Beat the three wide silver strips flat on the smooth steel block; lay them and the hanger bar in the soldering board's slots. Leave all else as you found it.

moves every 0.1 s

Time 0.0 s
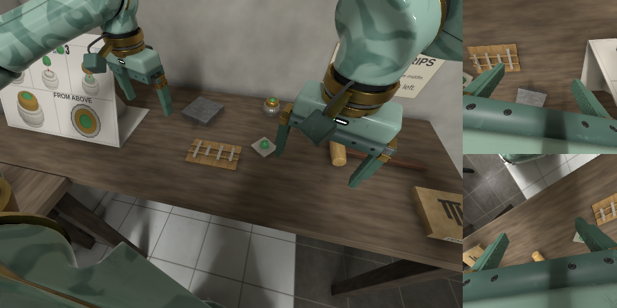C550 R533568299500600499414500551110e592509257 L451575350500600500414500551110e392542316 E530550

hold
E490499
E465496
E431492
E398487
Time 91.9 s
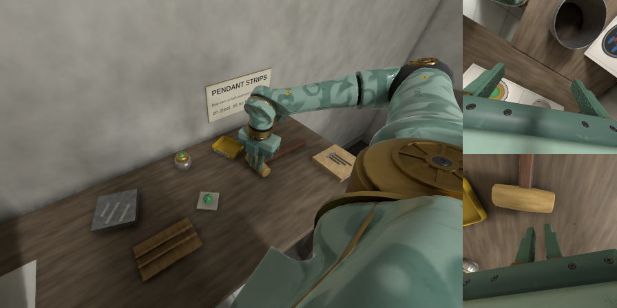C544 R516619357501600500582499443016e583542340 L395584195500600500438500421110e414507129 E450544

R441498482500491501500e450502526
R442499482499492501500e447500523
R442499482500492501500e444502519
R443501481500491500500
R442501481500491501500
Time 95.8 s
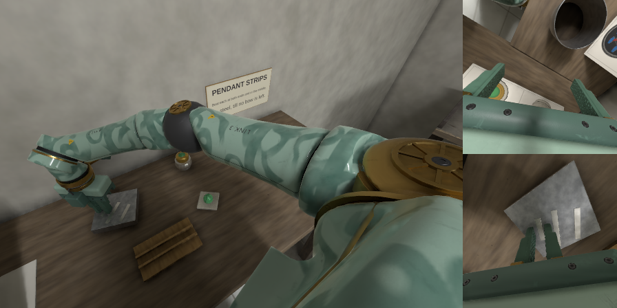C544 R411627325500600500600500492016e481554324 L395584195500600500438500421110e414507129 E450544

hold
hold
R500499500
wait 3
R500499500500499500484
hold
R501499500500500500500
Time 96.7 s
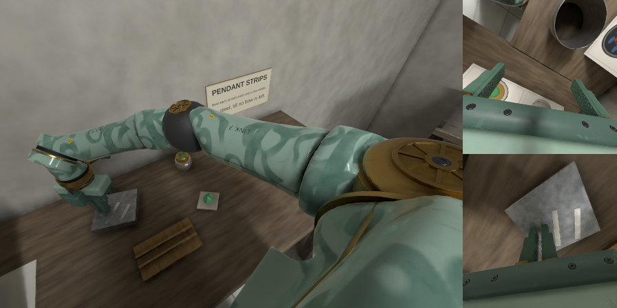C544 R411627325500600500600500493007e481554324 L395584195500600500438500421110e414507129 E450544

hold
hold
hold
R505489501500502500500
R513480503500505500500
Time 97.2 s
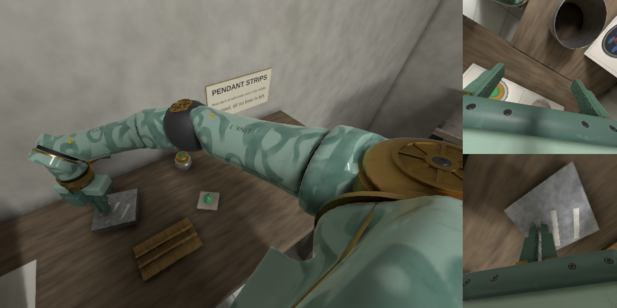C544 R412626326500600500600500492006e482553326 L395584195500600500438500421110e414506129 E450544

R531478509500512500500
R548482513499519500500
R557484516499522500500
R559484516499523499500
R560484516499524499500
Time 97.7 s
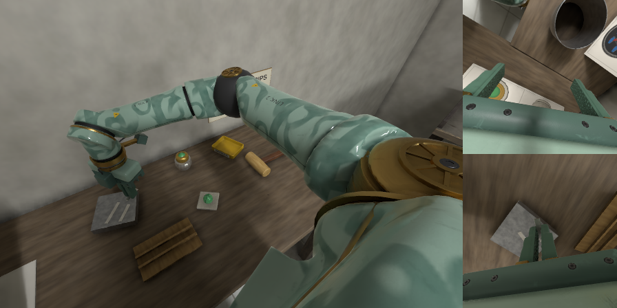C544 R434616332499600500592501461006e505546344 L395584195500600500438500421110e414507129 E450544

R560485516500524499500
R561487516500524499500
R560489516499524499500
R560491517499524499500
R561493517500524499500
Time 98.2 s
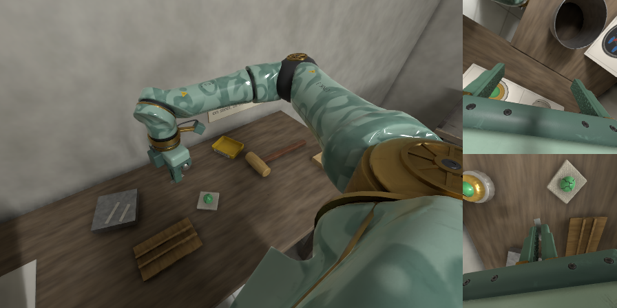C544 R465610340500600500568500427006e536544353 L395584195500600500438500421110e414507129 E450544

R561495516500524499500
R561495516499525499500
R561496517499525500500
R561498517500524500500
R562500517500524499500
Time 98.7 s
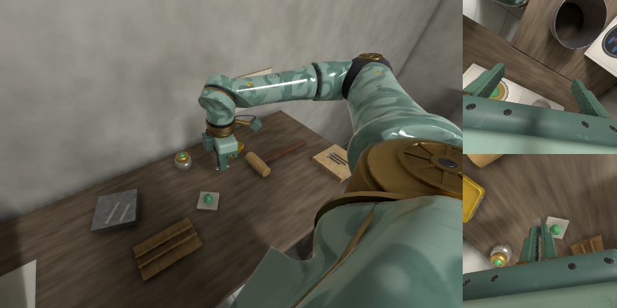C544 R496608349499600500530500405006e569542347 L395584195500600500438500421110e414507129 E450544

R560502516500524499500
R560504516500524499500
R560505516500524500500
R560505517500524500500
R560506517500524499500e535496467
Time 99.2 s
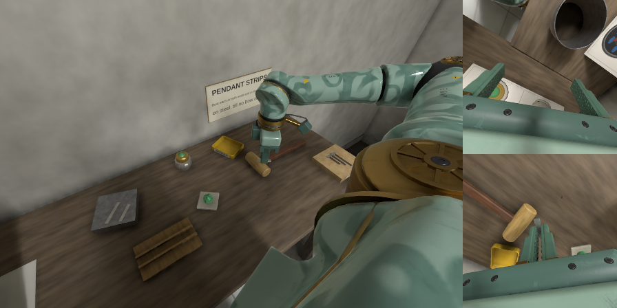C544 R524609356499600500492500400006e594539331 L395584195500600500438500421110e414507129 E450544

R559508516500524499500e531498467
R558509516500523500500e524499470
R559511516500523500500e521498472
R558513516500523500500e516500476
R557515516500523500500e512501481
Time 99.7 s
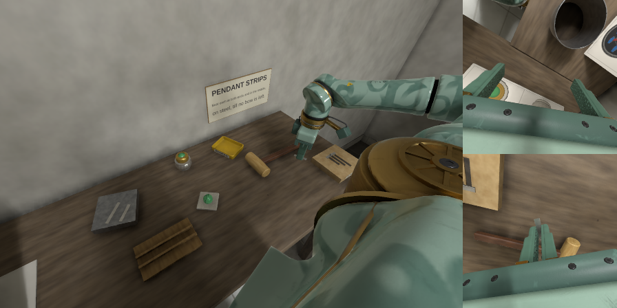C544 R558615366499600500448499415006e606538316 L394585195500600500438500421110e414507129 E450544

R558516516500523499500e510504483
R556515516501523499500
R553515514500522500500
R543512512500517500500
R529508509501511500500
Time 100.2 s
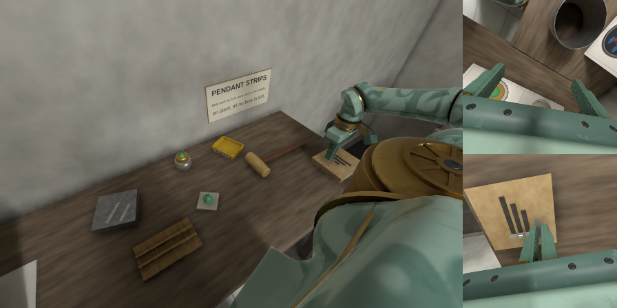C544 R586623373499600499419499441006e609540310 L395585195500600500438500421110e414507129 E450544

R514503505501506499500
R505501501
hold
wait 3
R499499500
hold
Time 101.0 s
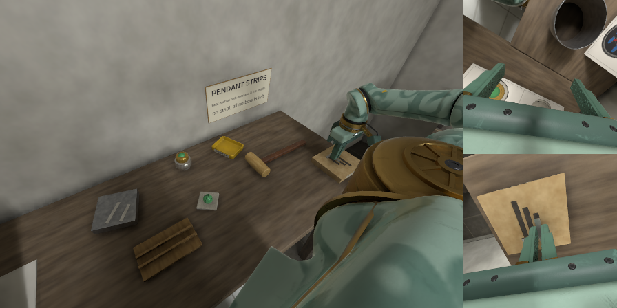C544 R589624374500600500416500445006e610541310 L395585195500600500438500421110e414507129 E450544

hold
hold
R501503498
R503506497499500500500
R503508498
R501507500
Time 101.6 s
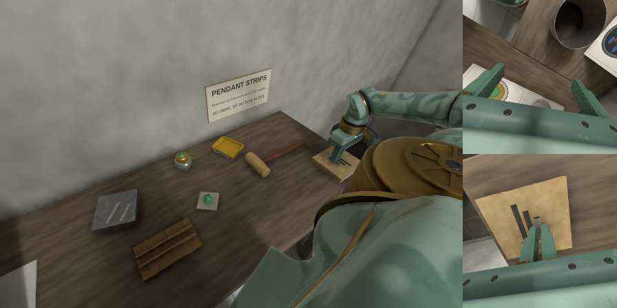C544 R590627374500600499416500445006e609541310 L395585195500600500438500421110e414507129 E450544

R500505500
R501503500
hold
R503502501
hold
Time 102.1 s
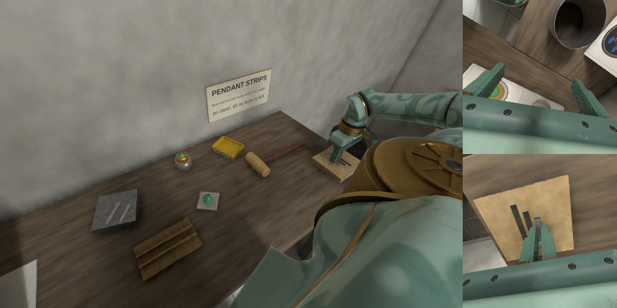C544 R590628374500600499416500445006e609541311 L395585195500600500438500421110e414507129 E450544

hold
R499501499
R497501498
hold
hold
R500501499
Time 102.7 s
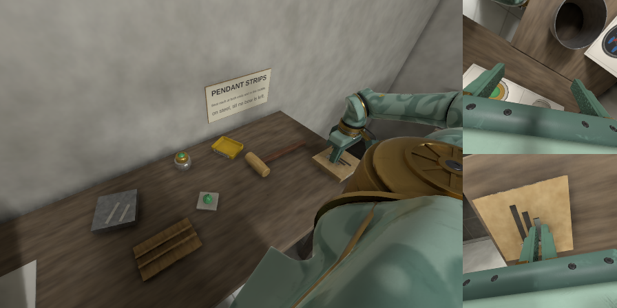C544 R590628374501600500416500445006e609541311 L395585195500600500438500421110e414507129 E450544

R501501499
hold
hold
R500500500
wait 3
R500500500500500500510
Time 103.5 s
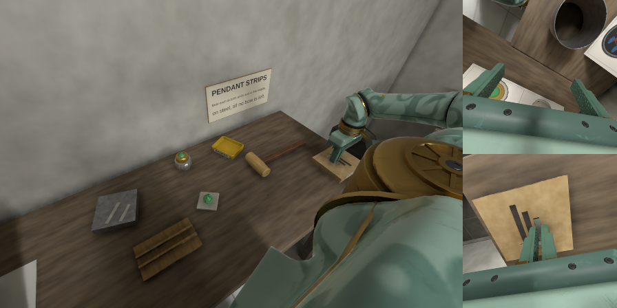C544 R590628374500600500416500445006e609541311 L395585195500600500438500421110e414507129 E450544

R500500500500500500509
hold
hold
R500499499500500500503
R496492498500498500500
R490483496500496500500
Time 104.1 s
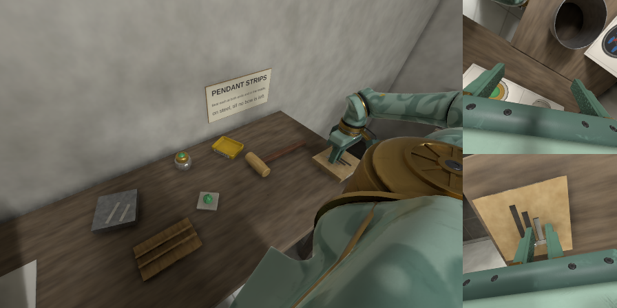C544 R589627373500600499417500445018e609541311 L395585195500600500438500421110e414507129 E450544

R473483492500489500500
R454489487500481500500
R442493484500477500500e494498511
R439494482500476500500e492501514
R440495482500475500500e490501517
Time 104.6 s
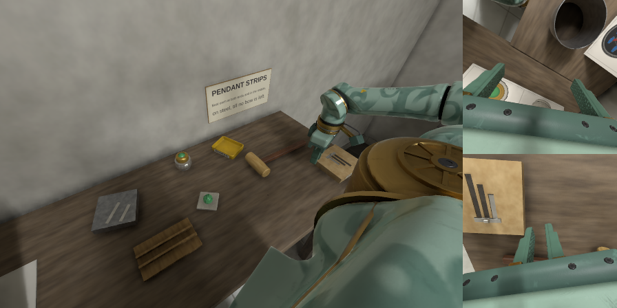C544 R566621367501600500438500421018e608538314 L395585195500600500438500421110e414507129 E450544

R440495482500475500500
R439496482500475500500
R439496482500476501500
R439497482500475501500
R438497482500475500500
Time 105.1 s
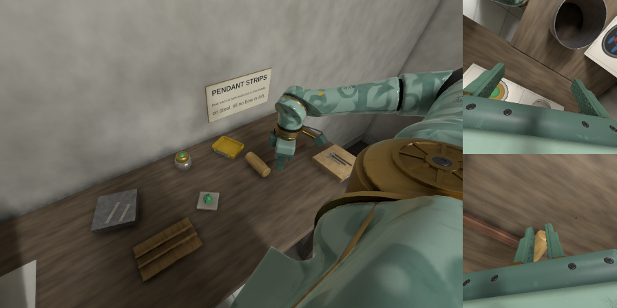C544 R535619358500600500479500402018e597539328 L395584195500600500438500421110e414507129 E450544

R438498482499475500500
R439498482499475500500
R439499482500475501500e451506531
R439499482500475501500e446504528
R438499482500475501500e441502525
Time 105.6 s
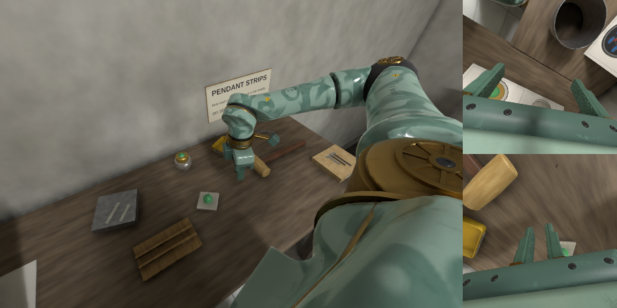C544 R502618349500600500524500403018e572543346 L395585195500600500438500421110e414507129 E450544

R439501481500476500500e439504520
R439500482500476500500
R439501482500475501500
R440501482500475501500
R440502482499476501500
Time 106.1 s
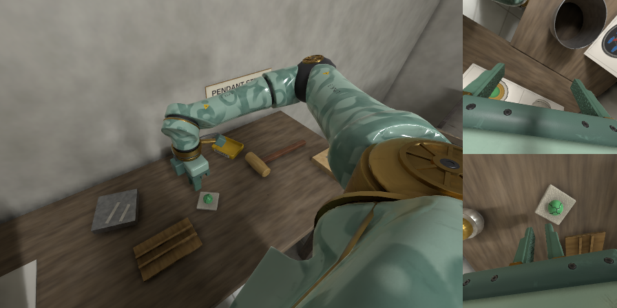C544 R470619339501600500564500423018e539545353 L395585195500600500438500421110e414507129 E450544

R439503482499476500500
R439504482500475500500
R439504482500475501500
R440504482500475501500
R441505483500476501500
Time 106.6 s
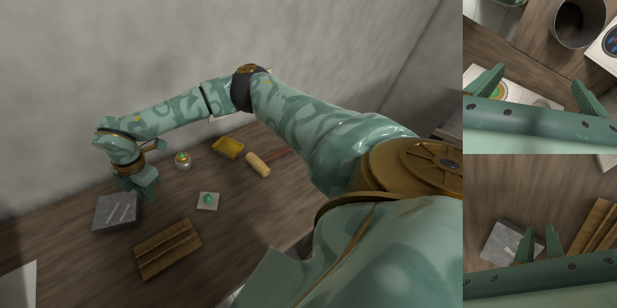C544 R439621330501600500591499459018e507547345 L395585195500600500438500421110e414507129 E450544

R442505484500477501500
R452504487500481501500
R465503490500486501500
R481502495500492501500
hold
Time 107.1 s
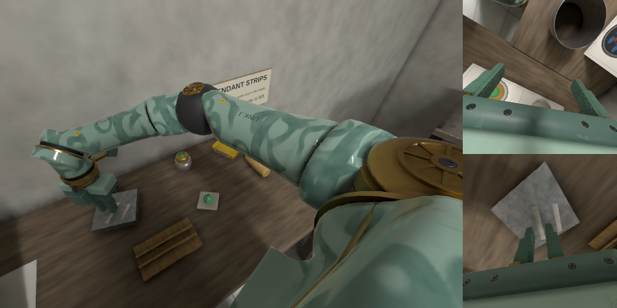C544 R417623323502600500599498487018e486549331 L395585195500600500438500421110e414507129 E450544

hold
hold
R500499501
hold
R501501500
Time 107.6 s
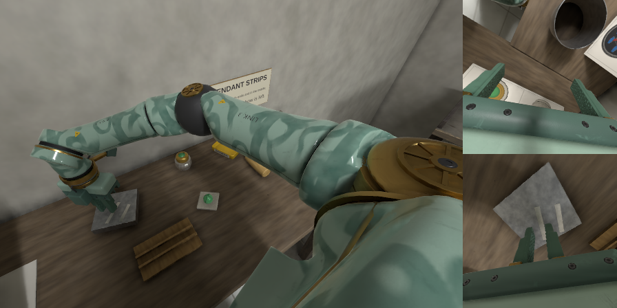C544 R416623324501600500599499488018e486549331 L395585195500600500438500421110e414507129 E450544

R502507500501499501500
R502511500
R502512500
R501509500
R501505500
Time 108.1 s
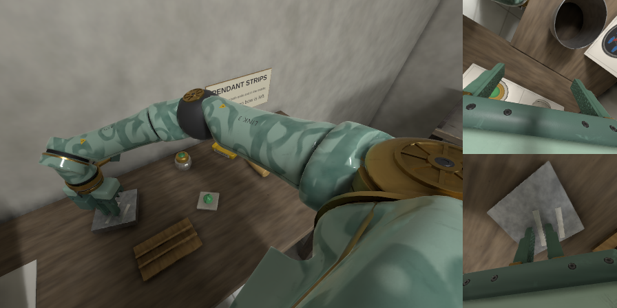C544 R417628324500600500599500489018e487552331 L395585195500600500438500421110e414507129 E450544

R500502500
hold
hold
R501500500
R501499500
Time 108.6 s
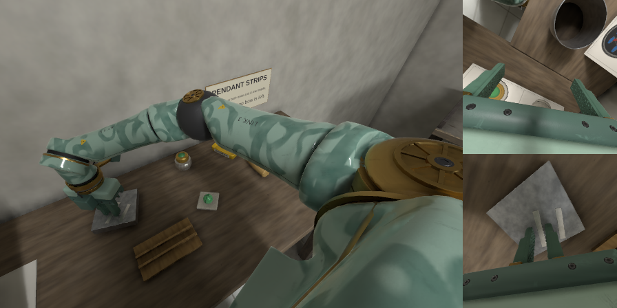C544 R417628324500600500599500489018e487552330 L395585195500600500438500421110e414507129 E450544

hold
hold
R500499500
R500499500500500500481
R500499500
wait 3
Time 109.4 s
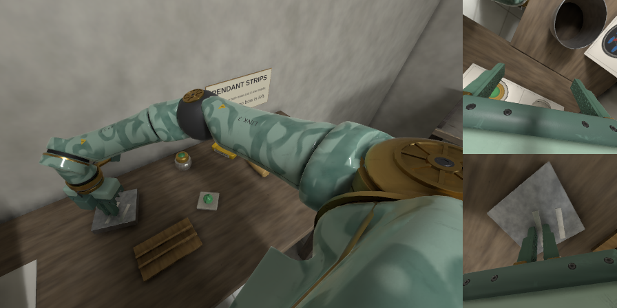C544 R417628324500600500599500489010e487552331 L395585195500600500438500421110e414507129 E450544

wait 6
R501500500
hold
hold
R506489501
R514480503500499500500
R531477509500496500500
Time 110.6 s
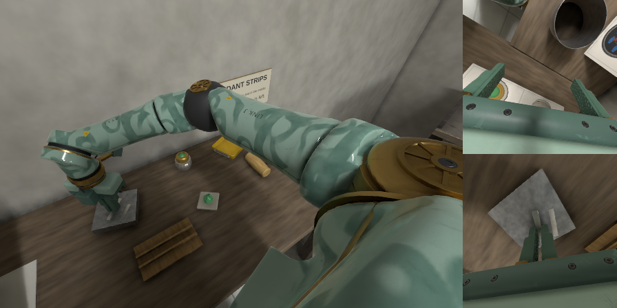C544 R421623325500600501600500490006e490549334 L395585195500600500438500421110e414507129 E450544

R548482513500494500500
R558484516499494500500
R560485517499494499500
R560485517500493499500
R560485516500493499500e557484518
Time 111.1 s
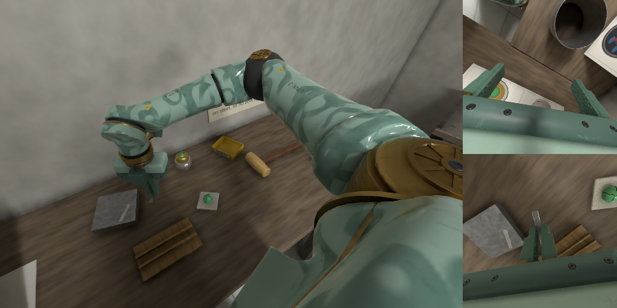C544 R450614333499600501600501502006e516541349 L395585195500600500438500421110e414507129 E450544

R560487516500494499500e559485513
R562489517500494499500
R561492517500493499500
R561494517500493499500
R561495517500493499500
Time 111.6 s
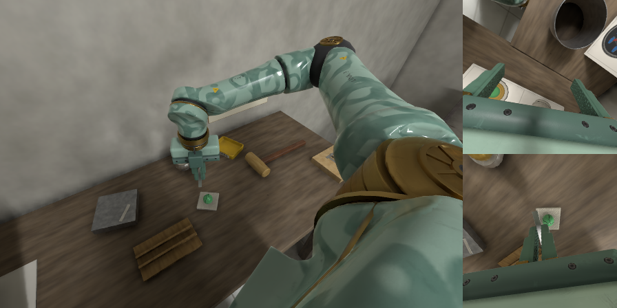C544 R481610342499600500599501513006e548537352 L395585195500600500438500421110e414507129 E450544

R562495517500493499500
R562496517500493499500
R562497517500494499500
R562500517500494499500
R562502517500493499500
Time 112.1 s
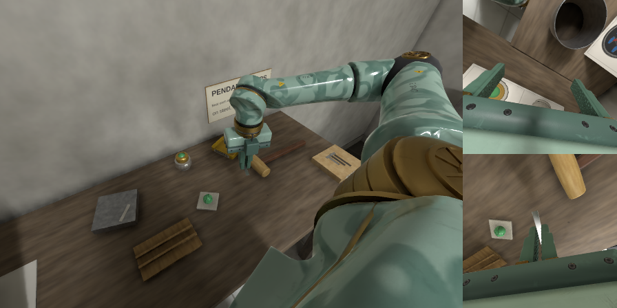C544 R513608350499600500597501525006e581540341 L395585195500600500438500421110e414507129 E450544

R562504517500493499500
R562506517500493499500e543514459
R562506518500493499500e537513460
R561507518500494499500e532511461
R562508518500494499500
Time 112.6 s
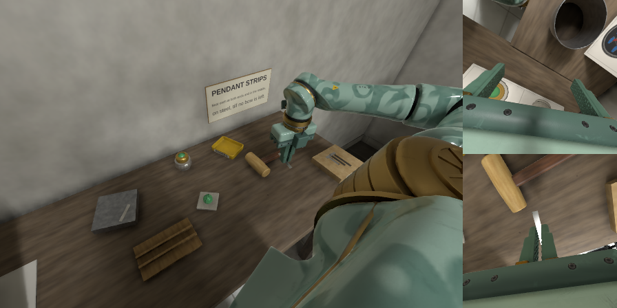C544 R544611359499600500593501536006e603546320 L395585195500600500438500421110e414507129 E450544

R563510517500493499500
R562512517501493499500
R561514517501494499500e512501477
R560515518501494499500e508503483
R560516517500493499500e506501487
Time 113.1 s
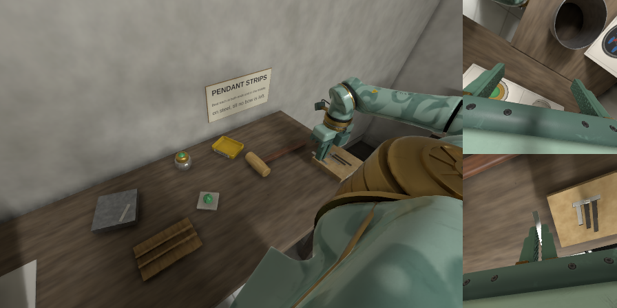C544 R575618367499600500588501547006e611546307 L395584195500600500438500421110e414507129 E450544

R559516516500493499500e503500493
R556515515500494500500e501500498
R544512513501496500500e500501500
R532508509501497499500e499501503
R517504505e499502502
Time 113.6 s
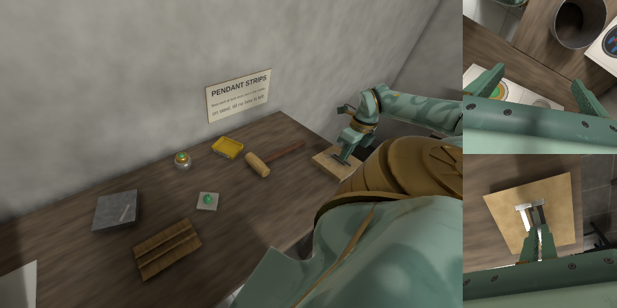C544 R598625373500600500584500554006e611547305 L394585195500600500438500421110e413507129 E450544

R506501502
hold
hold
R499503501
R499506502499499500500
R499507503
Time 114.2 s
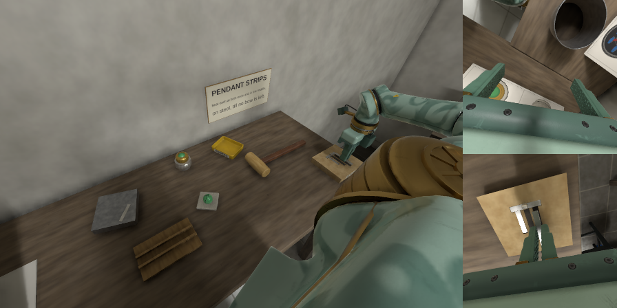C544 R598626374500600499584500555006e611547307 L395585195500600500438500421110e414507129 E450544

R500506501
R500504500
R500503500
R501501501
R502500501
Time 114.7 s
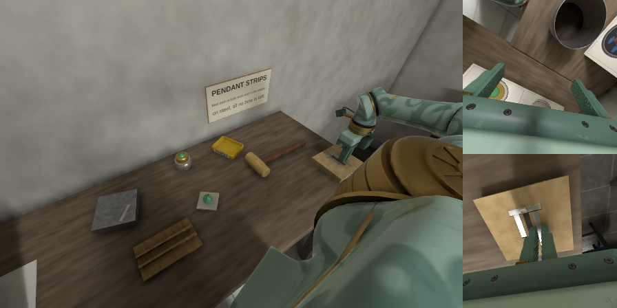C544 R598628375500600499584500555006e610548308 L395585195500600500438500421110e414507129 E450544

hold
hold
R499501499
R497501498
R497500497
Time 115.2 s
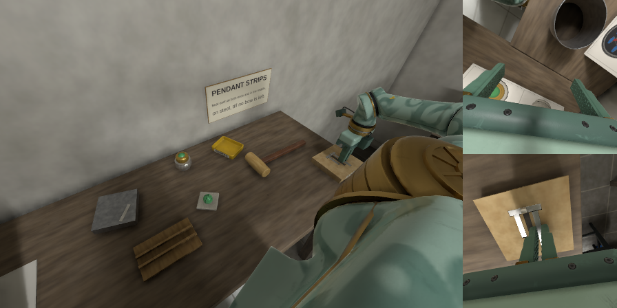C544 R598628375501600500584500555006e610548308 L395585195500600500438500421110e414507129 E450544

hold
R500500499
R501500500
hold
hold
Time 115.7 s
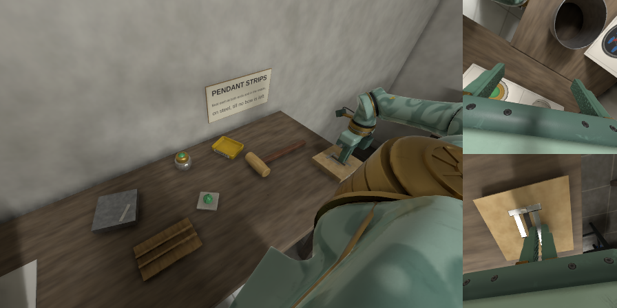C544 R598628374500600499584500555006e610548308 L395585195500600500438500421110e414507129 E450544

hold
R501501500500500500510
R501501500500500500509
hold
hold
R497495499500499500503
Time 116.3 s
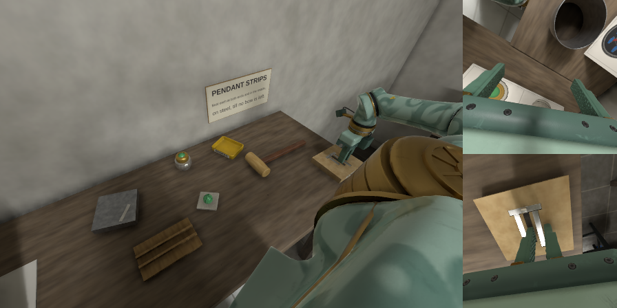C544 R598628375500600499583500555015e610548308 L395585195500600500438500421110e414507129 E450544

R492486497500497500500
R478482493500491500500e503493495
R459487488500483500500e501494499
R445492484500477500500e498495505
R440494483500475499500e496497509
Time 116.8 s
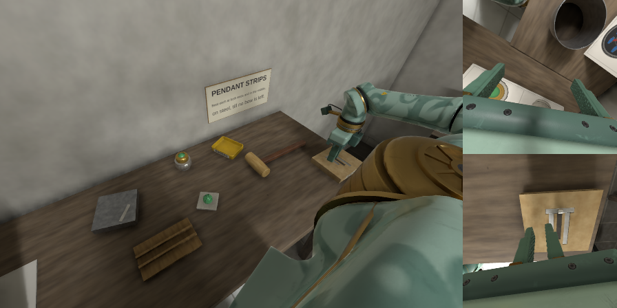C544 R582622370501600500569500572018e611545307 L395585195500600500438500421110e414507129 E450544

R439495482500475500500e493498514
R438495481500475501500e490497519
R438495481500475501500e487498523
R438495482500475500500
R438497482499475500500
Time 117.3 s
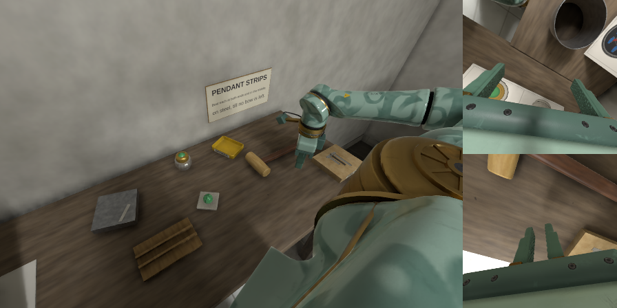C544 R551619361501600500531499595018e605543317 L395584195500600500438500421110e414506129 E450544

R439498482499475500500
R439498482500475501500
R439498481500475501500
R439498481500475501500
R439499482499475500500e448497537
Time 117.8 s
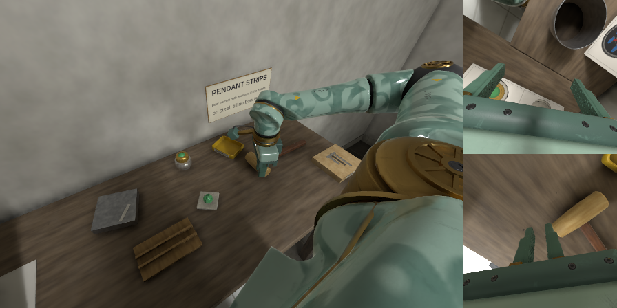C544 R522618352501600500491500600018e587542337 L395584195500600500438500421110e414506129 E450544

R439499482499475500500e444496533
R439499482500475501500e440495528
R439501481500475501500
R439501482500475501500
R439501482500475501500
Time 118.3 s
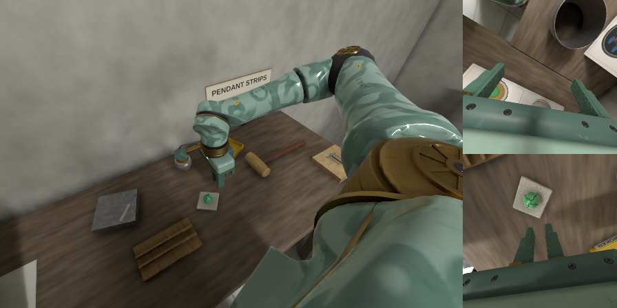C544 R487619342501600500444500583018e555540351 L395585195500600500438500421110e414507129 E450544

R439502481500475501500
R439503481500475500500
R439503482499475500500
R439503483499476501500
R439504482500476501500
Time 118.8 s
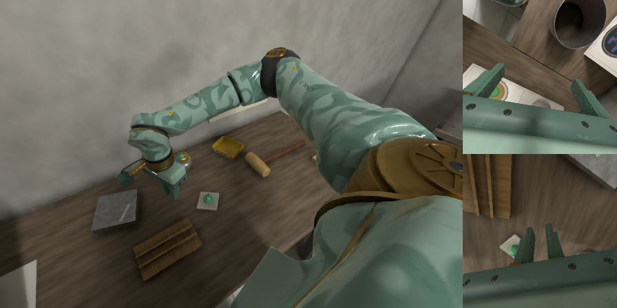C544 R459620333502600500416501554018e521541350 L395585195500600500438500421110e414507129 E450544

R440505482500475501500
R441505483500476501500
R448504486500479501500
R460503489500484501500
R476502494500490501500
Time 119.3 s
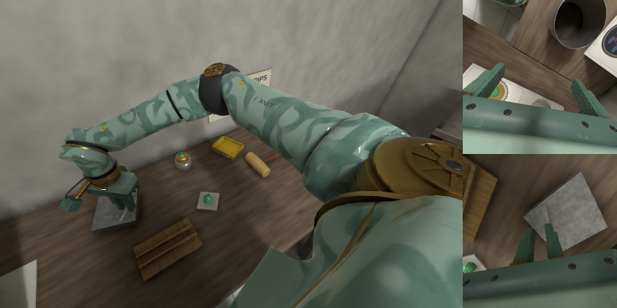C544 R429623325501600500401501516018e495544338 L395585195500600500438500421110e414507129 E450544

R491500498
hold
hold
R500500501
R500500501
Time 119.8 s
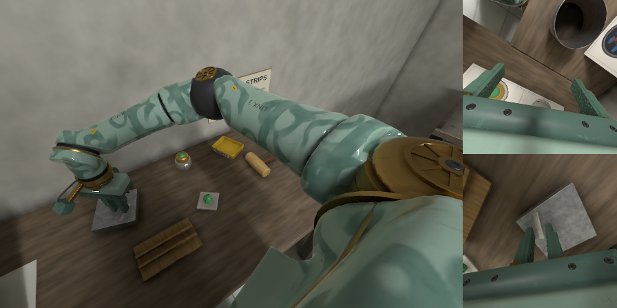C544 R425623323500600500401500510018e493544337 L395585195500600500438500421110e414507129 E450544

hold
hold
R502505501
R503510502
R503512502
R502511501
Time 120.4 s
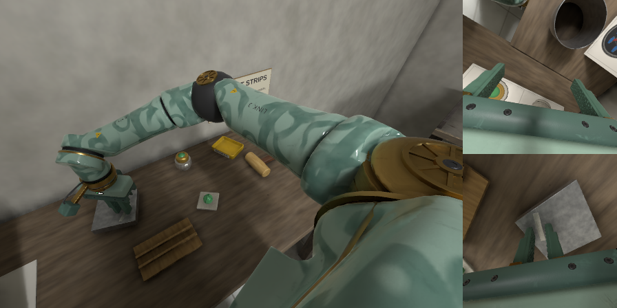C544 R426626324500600500401500510018e493546337 L395585195500600500438500421110e414507129 E450544

R501507500
hold
R500501500
hold
hold
R500500500
R500499500
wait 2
R501499500500499500481
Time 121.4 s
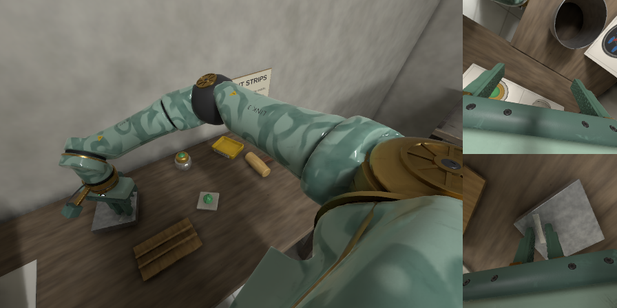C544 R426628324500600500401500510018e493547337 L395585195500600500438500421110e414507129 E450544

hold
R500499500500500500500
hold
hold
hold
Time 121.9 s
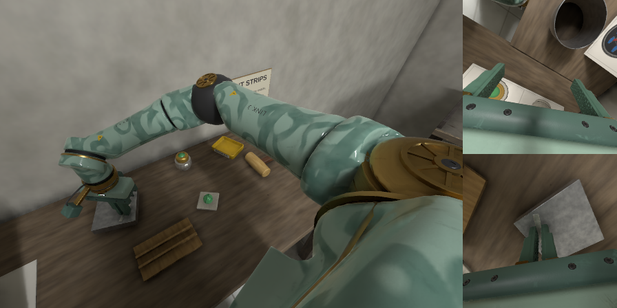C544 R426628324501600500400500510007e493547337 L395585195500600500438500421110e414507129 E450544

hold
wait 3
R506489501500502500500
R514479503500505500500
R531477509500513500500
R547481514500520500500
